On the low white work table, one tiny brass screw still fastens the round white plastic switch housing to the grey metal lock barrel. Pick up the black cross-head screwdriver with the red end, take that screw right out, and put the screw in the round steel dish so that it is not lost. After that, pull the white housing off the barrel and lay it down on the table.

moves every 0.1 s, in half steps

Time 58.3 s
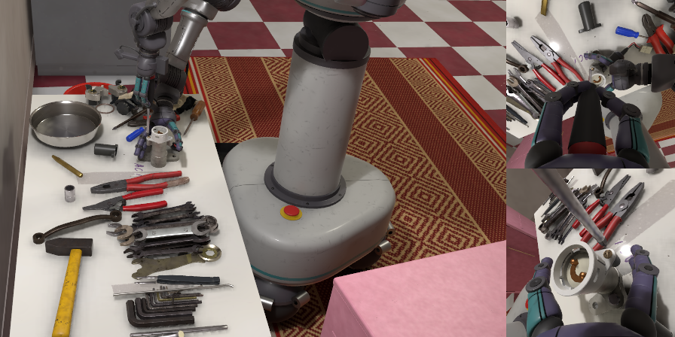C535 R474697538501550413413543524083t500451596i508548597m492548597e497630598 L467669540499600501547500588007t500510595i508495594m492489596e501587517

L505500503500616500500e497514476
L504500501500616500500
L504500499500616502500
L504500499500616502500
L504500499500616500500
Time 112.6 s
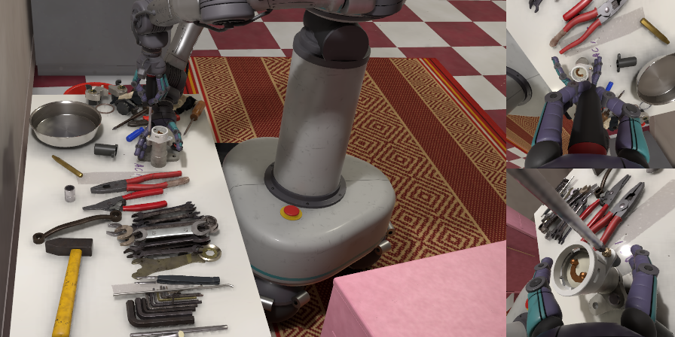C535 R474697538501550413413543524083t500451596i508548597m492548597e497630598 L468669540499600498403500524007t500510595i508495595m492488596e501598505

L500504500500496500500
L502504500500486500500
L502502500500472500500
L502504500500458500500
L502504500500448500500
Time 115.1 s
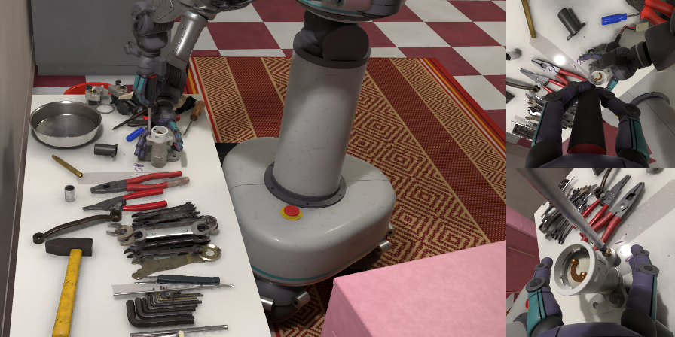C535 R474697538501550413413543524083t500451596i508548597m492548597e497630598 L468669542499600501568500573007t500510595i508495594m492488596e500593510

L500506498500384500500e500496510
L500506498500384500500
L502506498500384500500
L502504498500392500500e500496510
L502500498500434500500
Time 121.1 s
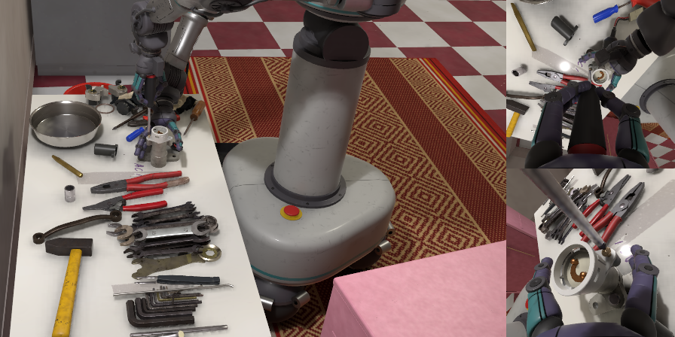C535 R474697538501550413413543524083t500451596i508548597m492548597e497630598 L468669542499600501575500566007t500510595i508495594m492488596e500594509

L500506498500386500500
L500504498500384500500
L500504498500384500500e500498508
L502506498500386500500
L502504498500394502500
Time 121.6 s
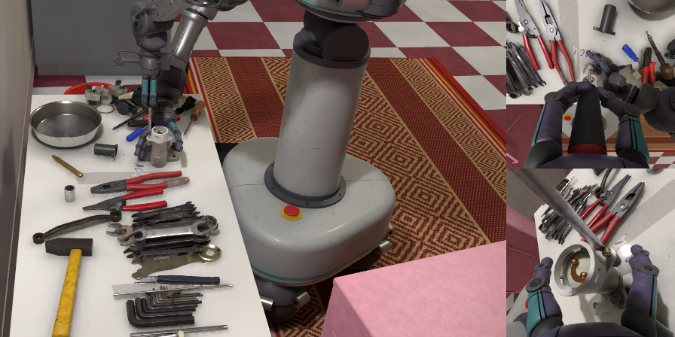C535 R474697538501550413413543524083t500451596i508548597m492548597e497630598 L468669541499600500488500599007t500510595i508495594m492488596e500591511

L502500500500432502500
L500496500500484500500
L500496500500544500500
L500498502500592500500e501510485
L503498504500612500500
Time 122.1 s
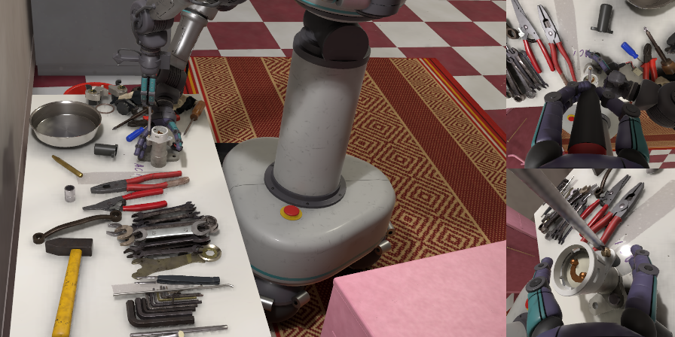C535 R474697538500550413413543524083t500451596i508548597m492548597e497630598 L468668541498600500505500600007t500510595i508495594m492488596e500591511

L502498502500616502500
L503500504500616502500
L503500504500616500500e502514487
L502500502500616500500
L504500499500616500500
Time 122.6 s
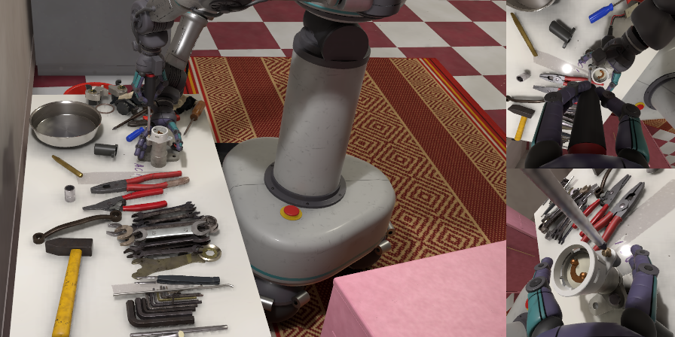C535 R474697538501550413413543524083t500451596i508548597m492548597e497630598 L468668542499600502591500541007t500510595i508495594m492488596e500593508

L504500499500616500500
L504500501500616500500e502512491
L504500499500616500500
L504500499500616500500
L504498499500618500500e501510494
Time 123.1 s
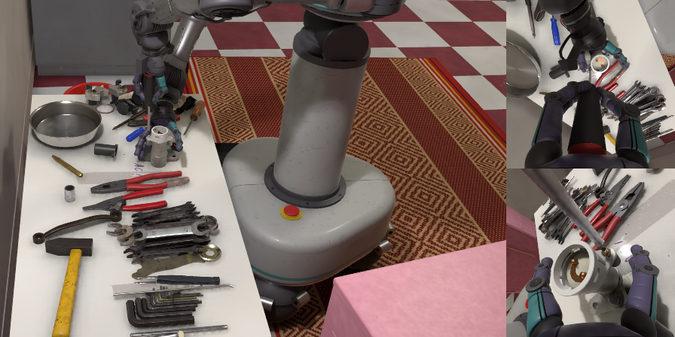C535 R474697538501550413413543524083t500451596i508548597m492548597e497630598 L469668542501600502584500446007t500510595i508495594m492488596e501595507

L504498497500618500500
L502500498500616500500
L502500498500616500500
L502500498500616500500e502506498
L501500496500616500500
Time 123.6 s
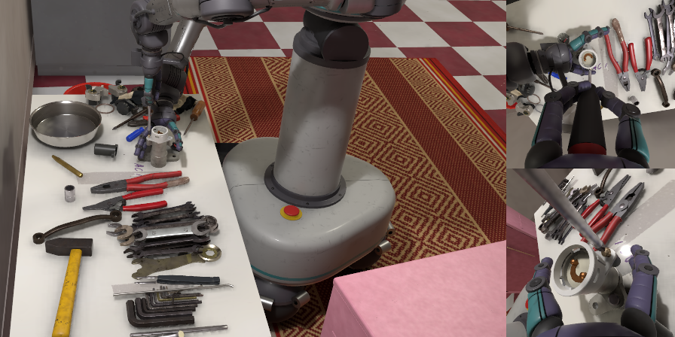C535 R474697538500550413413543524083t500451596i508548597m492548597e497630598 L469668541502600500478500402007t500510595i508495594m492488596e501597506

L500500498500616500500
L498500498500618500500e502508498
L498498498500618500500
L500500498500616500500
L500500500500616502500
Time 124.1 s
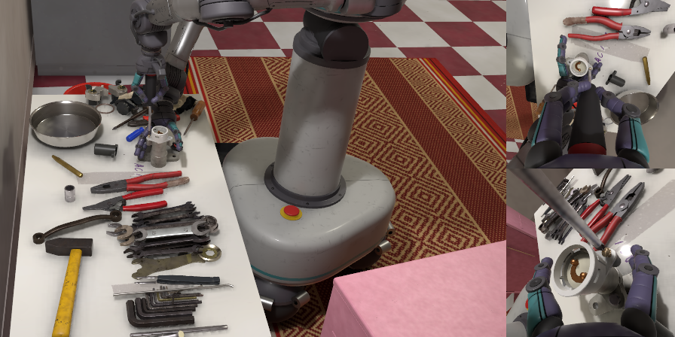C535 R474697538501550413413543524083t500451596i508548597m492548597e497630598 L469668540501600498403500476007t500510595i508495594m492488596e501598505

L498500500500610500500e503506495
L498500500500574500500
L500500500500536500500
L502498500500514500500
hold
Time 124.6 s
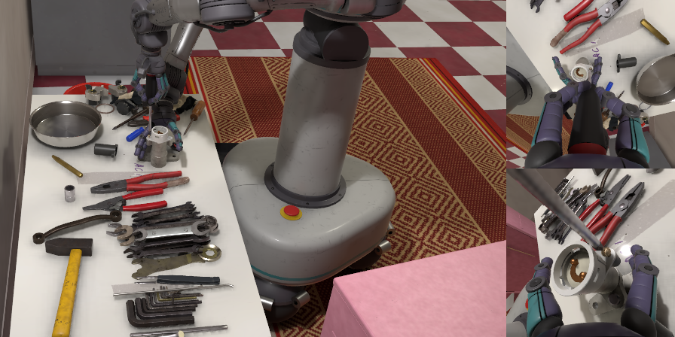C535 R474697538501550413413543524083t500451596i508548597m492548597e497630598 L468668540500600498403500524007t500510595i508495594m492488596e501599505

L500500500
hold
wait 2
L500502502500498500500
L500504500500486500500
L502504500500472500500
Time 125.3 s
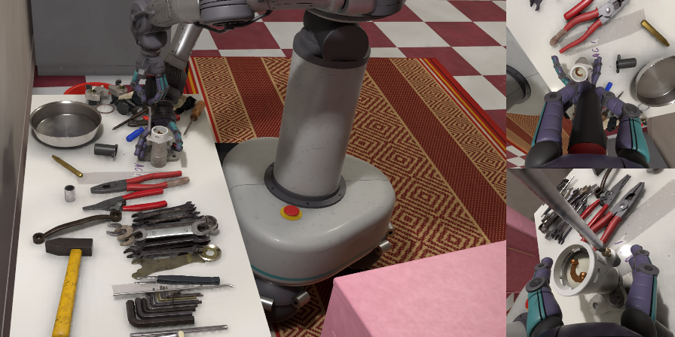C535 R474697538501550413413543524083t500451596i508548597m492548597e497630598 L468669540500600498402500522007t500510595i508495594m492488596e501599505

L504502499500460500500
L502504500500450500500
L502504500500438500500
L504504501500428500500e500506500
L504504501500410500500
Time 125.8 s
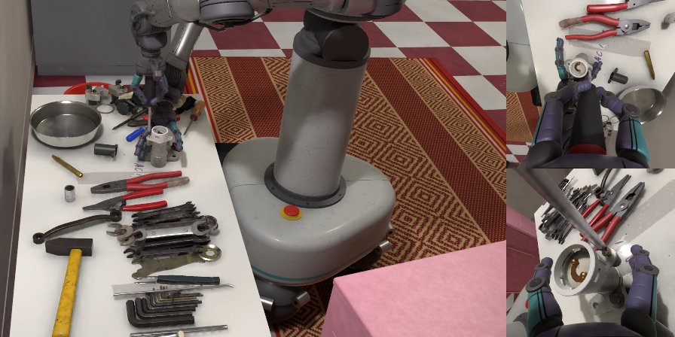C535 R474697538501550413413543524083t500451596i508548597m492548597e497630598 L469669540501600498403500475007t500510595i508495594m492488596e501599506

L504504501500394500500
L504504501500388500500e500504500
L503504504500386500500
L503504504500384500500
L503504504500384500500
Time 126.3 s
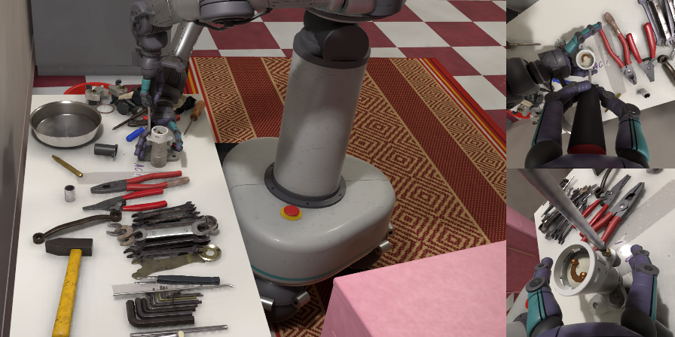C535 R474697538500550413413543524083t500451596i508548597m492548597e497630598 L469669541502600500480500402007t500510595i508495594m492488596e501598506

L501504504500386500500e500502502
L501504504500386500500
L500504502500386500500
L498504502500386500500
L498504502500384502500e500502500
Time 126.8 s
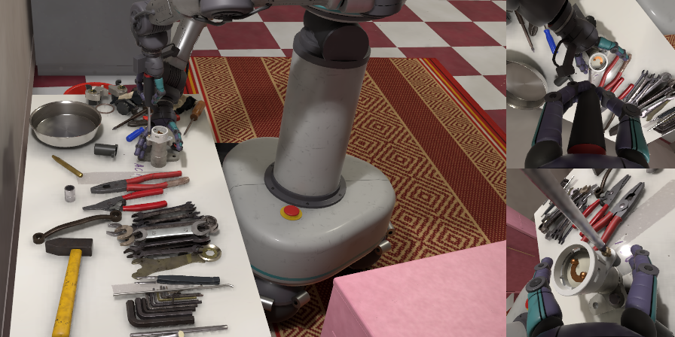C535 R474697538500550413413543524083t500451596i508548597m492548597e497630598 L469669542502600501570499428007t500510595i508495594m492488596e501596507

L498504502500384502500
L498504500500386500500
L498504500500386500500
L498504498500386502500
L498504498500384502500e499498504
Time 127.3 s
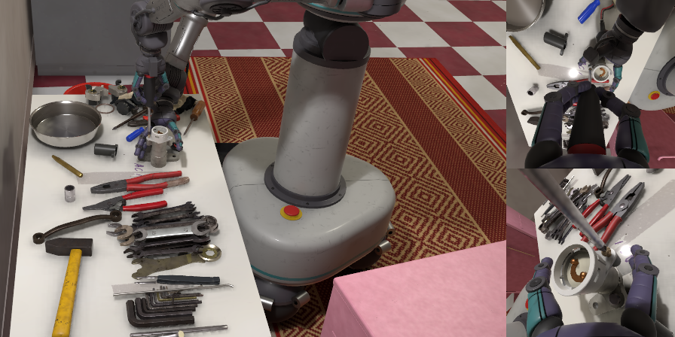C535 R474697538501550413413543524083t500451596i508548597m492548597e497630598 L468669542500600502596500528007t500510595i508495594m492488596e501594509

L498504498500384500500
L500504498500386500500
L500504498500386502500
L499504496500386500500e499498506
L501504496500386500500
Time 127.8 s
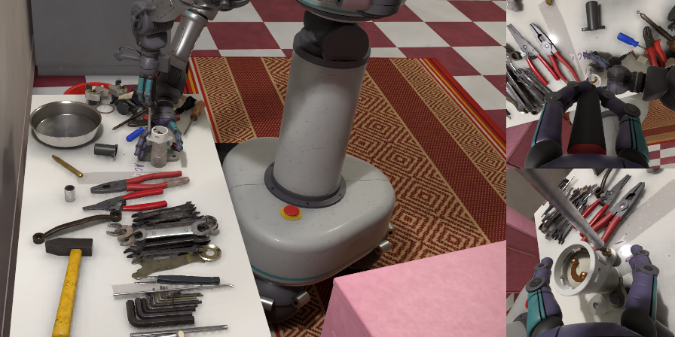C535 R474697538501550413413543524083t500451596i508548597m492548597e497630598 L468669541498600501520500598007t500510595i508495594m492488596e500592510

L502504498498392500500
L502500500498432500500
L502496500500484500500
L500494500500546502500
L500496502500594502500e499510486
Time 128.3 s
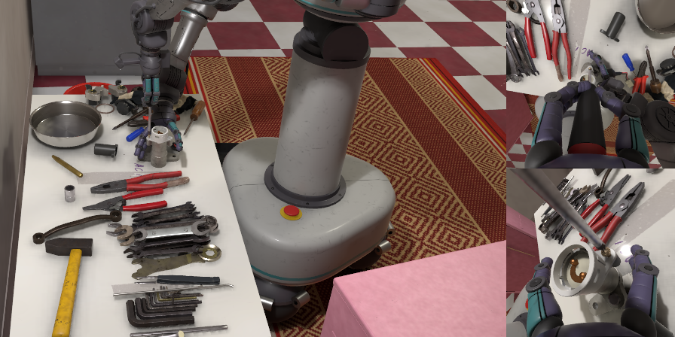C535 R474697538501550413413543524083t500451596i508548597m492548597e497630598 L468668541498600499474500597007t500510595i508495594m492488596e500590512

L503498504500612500500
L502500502500614500500
L503500504500616500500
L502498502500616500500e502512487
L502500502500616500500
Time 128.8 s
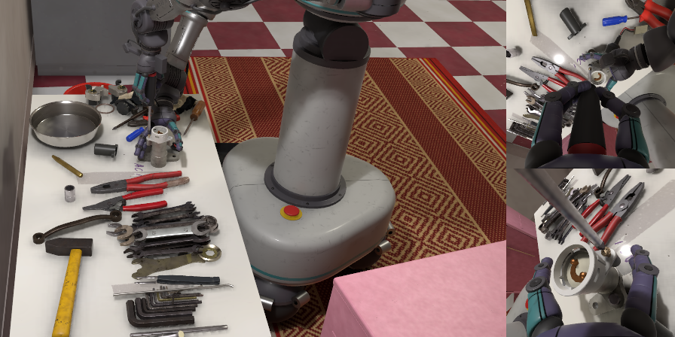C535 R474697538500550413413543524083t500451596i508548597m492548597e497630598 L468668542499600502573500568007t500510595i508495594m492488596e500593508

L504500501500616500500
L504500501500616502500
L504500499500618500500e502510491
L504500499500618500500
L504500499500616500500
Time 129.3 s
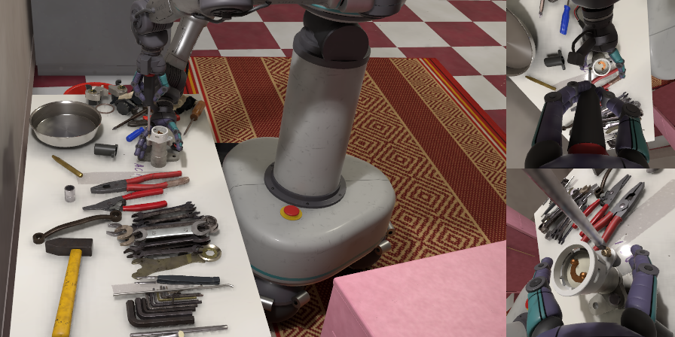C535 R474697538501550413413543524083t500451596i508548597m492548597e497630598 L469668542501600502594500465007t500510595i508495594m492488596e501595507

L504498497500616500500e501510494
L502500498500616500500
L502500498500616500500
L502498498500616500500
L502500498500616500500e502506498
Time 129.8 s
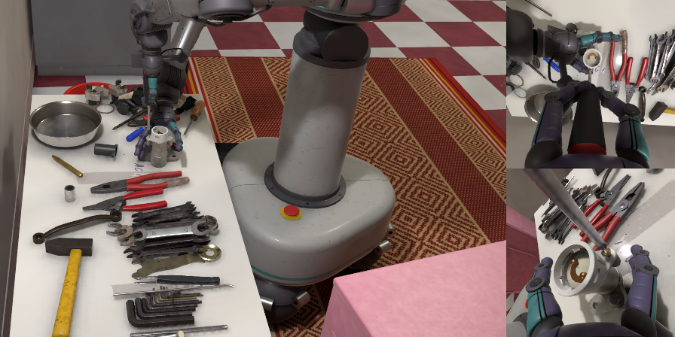C535 R474697538501550413413543524083t500451596i508548597m492548597e497630598 L469668541502600500511500401007t500510595i508495594m492488596e501597506

L502500498500618500500
L500500498500618500500
L500500498500616500500e502504498
L500500498500616500500i500508496m500522488
L500500498500616500500e501506496
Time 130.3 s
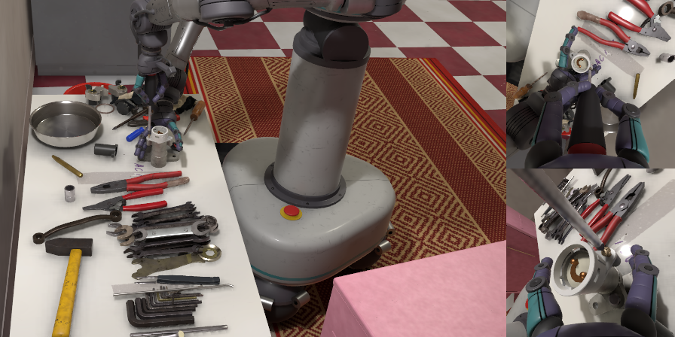C535 R474697538501550413413543524083t500451596i508548597m492548597e497630598 L469668540502600498416500446007t500510595i508495594m492488596e501598506

L498498500500616502500
L498500500500610500500
L498500500500576500500
L500500500500536500500
L502498500500514500500
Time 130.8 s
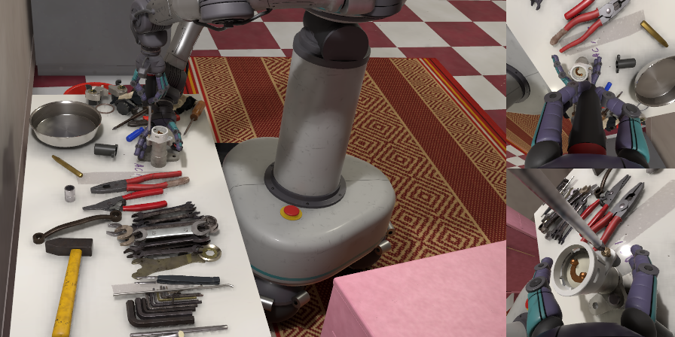C535 R474697538500550413413543524083t500451596i508548597m492548597e497630598 L468668540500600498402500521007t500510595i508495594m492488596e501598505

hold
L500500500
hold
hold
hold
L502502500
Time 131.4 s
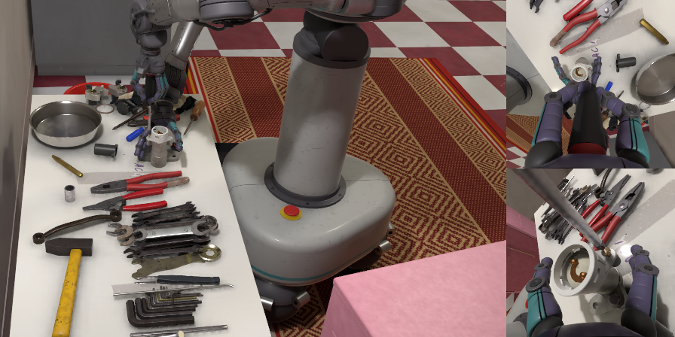C535 R474697538501550413413543524083t500451596i508548597m492548597e497630598 L468668540500600498403500524007t500510595i508495594m492488596e501598505

L502504500500498500500
L502504500500486500500
L502502500500472500500e502508498
L502502500500460500500
L502502500500448500500
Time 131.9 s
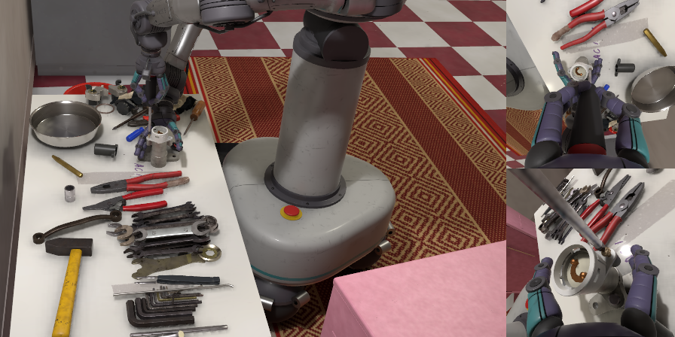C535 R474697538501550413413543524083t500451596i508548597m492548597e497630598 L468669540500600498400500505007t500510595i508495594m492488596e501599505

L502504502500438500500
L502504502500428502500
L502504502500410500500e500506502
L502504502500394500500
L504504501500386500500
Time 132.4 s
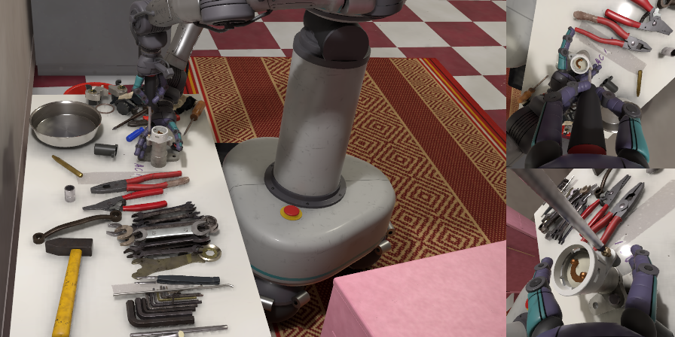C535 R474697538500550413413543524083t500451596i508548597m492548597e497630598 L469669540502600498425500434007t500510595i508495594m492488596e501599506

L503504504500384500500e500500502
L503504504500384500500
L502504502500386500500
L500504502500386500500e500502500
L501504504500384500500
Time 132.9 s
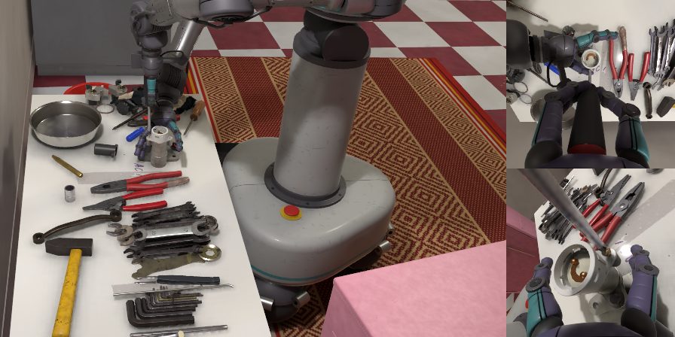C535 R474697538501550413413543524083t500451596i508548597m492548597e497630598 L469669541502600500523500403007t500510595i508495594m492488596e501598506

L500504502500384500500
L498504502500386502500e498502502
L498504502500386502500
L498504500500384500500
L498504500500384500500
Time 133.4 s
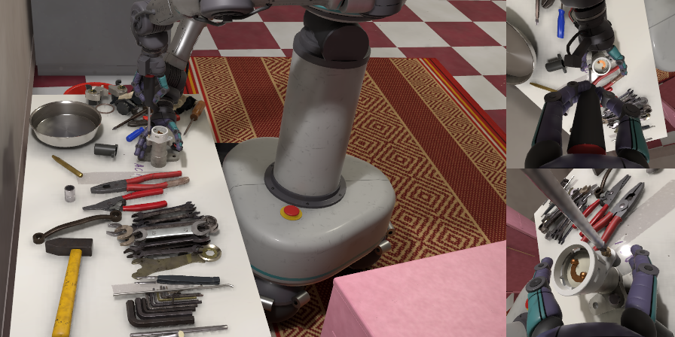C535 R474697538500550413413543524083t500451596i508548597m492548597e497630598 L469669542501600502593500464007t500510595i508495594m492488596e501596507

L498504500500386500500e499496506
L498504500500386500500
L498504498500384500500e499496506
L498504498500384500500
L500504498500386500500e499496506
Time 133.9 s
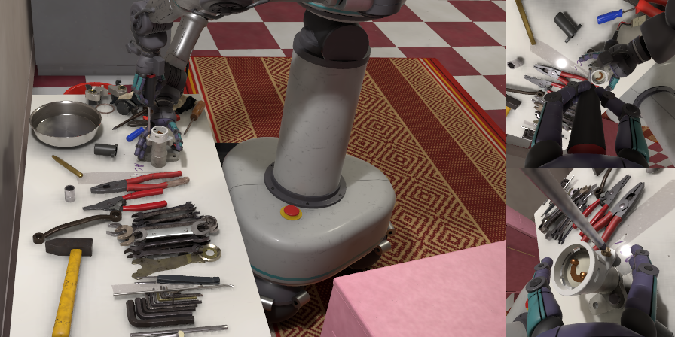C535 R474697538501550413413543524083t500451596i508548597m492548597e497630598 L468669542499600502575499566007t500510595i508495594m492488596e501594509

L500504498498386500500
L500504498498384500500
L502504498500384502500e499496506
L501504496500394502500
L502500498500434500500
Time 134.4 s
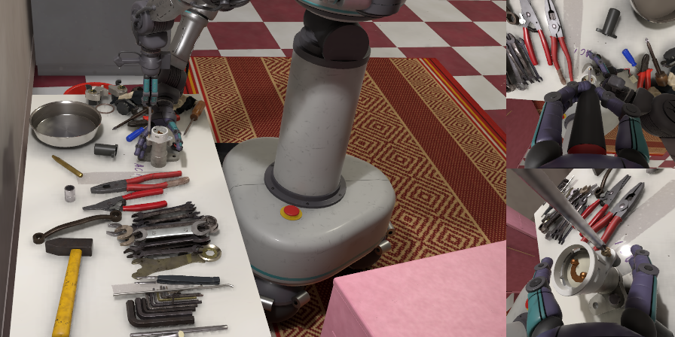C535 R474697538501550413413543524083t500451596i508548597m492548597e497630598 L468669541498600499469500595007t500510595i508495594m492488596e500592511

L500496500500484500500
L500496502500544500500
L500496502500592500500
L501498504500612500500
L503498504500616500500e501512485
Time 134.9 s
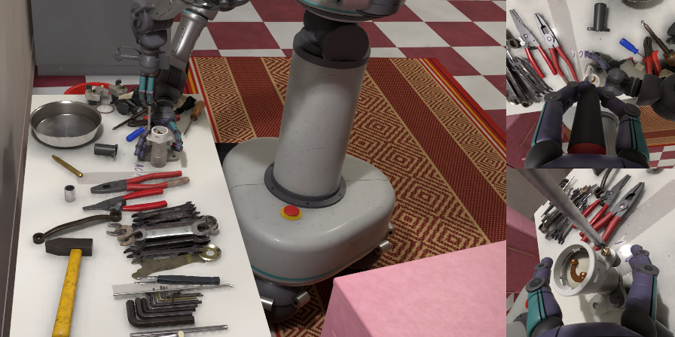C535 R474697538501550413413543524083t500451596i508548597m492548597e497630598 L468668541498600500516500599007t500510595i508495594m492488596e500592510

L502500502500616502500
L502500502500616502500
L504500501500616500500
L504500501500616500500e500514492
L502500502500616500500
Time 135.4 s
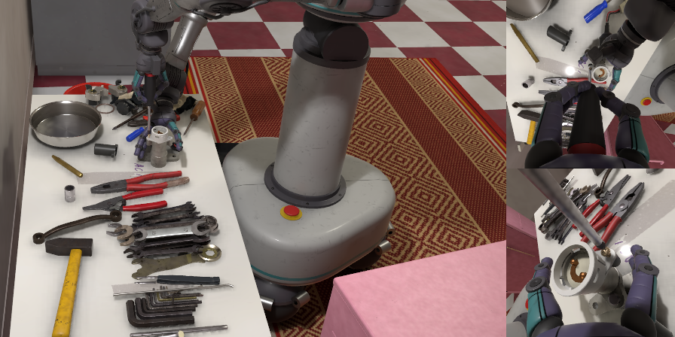C535 R474697538500550413413543524083t500451596i508548597m492548597e497630598 L468668542499600502592500540007t500510595i508495594m492488596e501594507

L504498499500616500500
L504498499500616500500
L504500499500616500500e501510496
L504500499500616500500
L504500497500616500500
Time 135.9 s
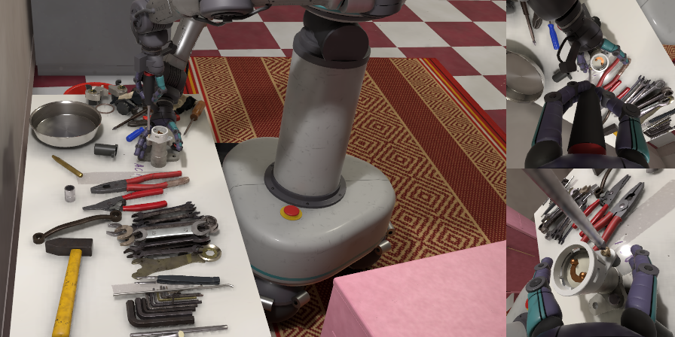C535 R474697538501550413413543524083t500451596i508548597m492548597e497630598 L469668542501600502570500429007t500510595i508495594m492488596e501596506

L504500497500618500500e501508496
L502500498500618500500
L500500498500616500500
L500498498500616500500e502506498
L500498498500616500500
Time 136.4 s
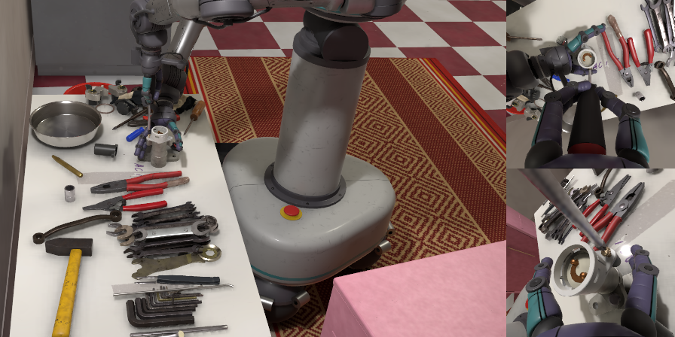C535 R474697538501550413413543524083t500451596i508548597m492548597e497630598 L469668541502600500478500402007t500510595i508495594m492488596e501598505

L500500498500616500500
L500500498500616502500
L500500498500618502500e501504496
L498500498500618500500
L498500498500608500500
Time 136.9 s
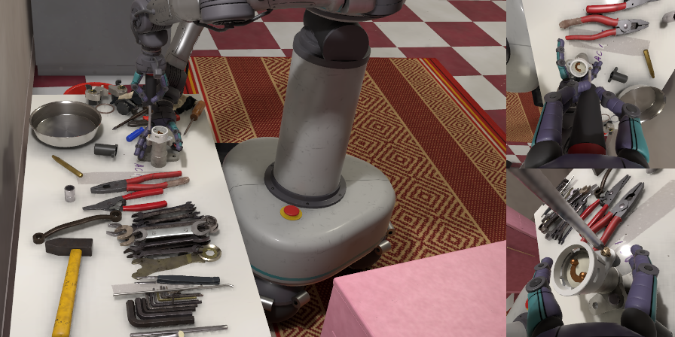C535 R474697538501550413413543524083t500451596i508548597m492548597e497630598 L468668540500600498401500487007t500510595i508495594m492488596e501598505

L498500500500574500500
L500500500500538500500e501508496
L502500500500514500500
hold
hold
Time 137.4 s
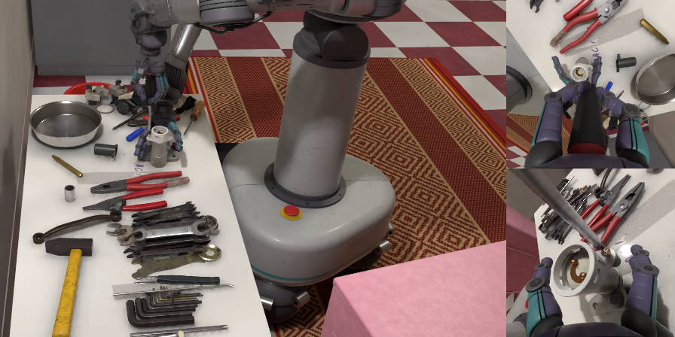C535 R474697538501550413413543524083t500451596i508548597m492548597e497630598 L468668540500600498403500524007t500510595i508495594m492488596e501599504

hold
L500502502
L500504502500498500500
L502504500500488500500
L502502500500472500500
L502502500500458500500
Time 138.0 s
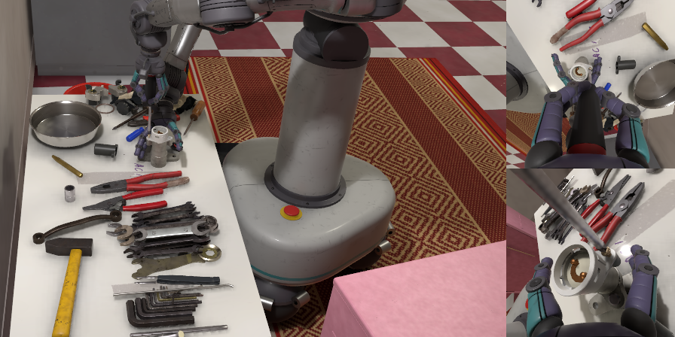C535 R474697538501550413413543524083t500451596i508548597m492548597e497630598 L468669540500600498401500513007t500510595i508495594m492488596e501599505

L504502499500448500500
L504504499500438500500
L502504500500428500500
L504504501498410500500e500506502
L504504501500394500500
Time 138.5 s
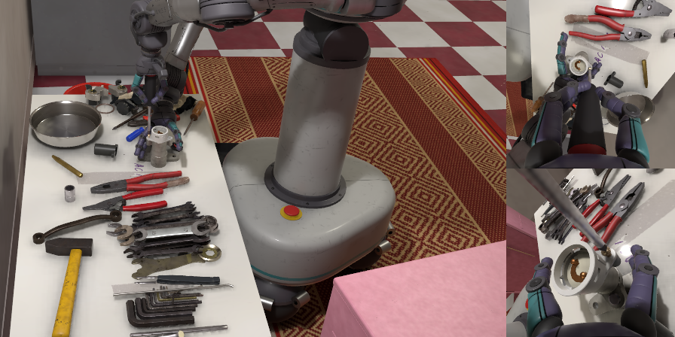C535 R474697538500550413413543524083t500451596i508548597m492548597e497630598 L469669540501600498413500451007t500510595i508495594m492488596e501599505

L504504501500388500500
L502504502500386500500
L503504504500384500500e500504502
L503504504500384500500
L503504504500386500500
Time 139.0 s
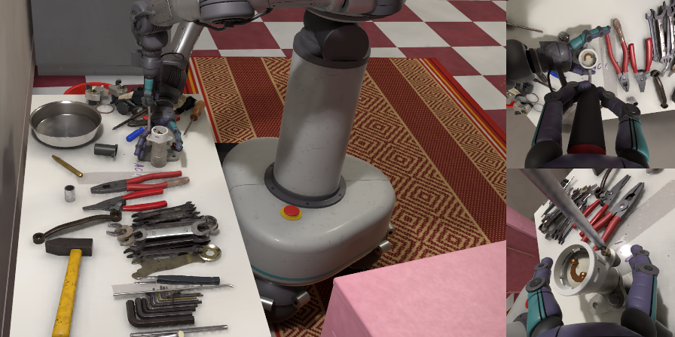C535 R474697538500550413413543524083t500451596i508548597m492548597e497630598 L469669541502600500502500400007t500510595i508495594m492488596e501598506

L501504504500386500500e500502502
L500504502502386500500
L498504502502384500500
L498504502500384500500
L498504502500386500500e499500504
